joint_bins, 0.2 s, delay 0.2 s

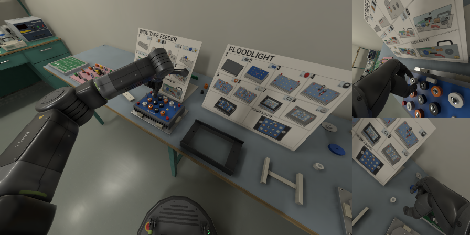R joints 64 128 -58 129 -94 49 -142, 303 -513 122, 0 0 -100, 92 -39 -1, 27, tips 15 17 124, 15 76 126, 7 43 74, -10 41 66, -21 39 60. L joints 92 23 -76 84 43 -103 63, 609 151 78, -10 26 -96, -96 -30 2, 6, tips 15 -33 124, 16 -63 125, 7 -45 63, -10 -43 56, -22 -42 51. Torso joints 196. Base. Head 4 42. Camera 146 4 455, 64 5 -77, 7 -100 -1

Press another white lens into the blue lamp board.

128 128 128 128 128 128 128 74 128 128 128 128 128 128 128 128 128 128 128 128 128 128 128 126 128 127 128 127 130 129 0 128 128 128 128 128 128 128 128 127 127 128 127 127 128 128 128 128 128 128 128 128
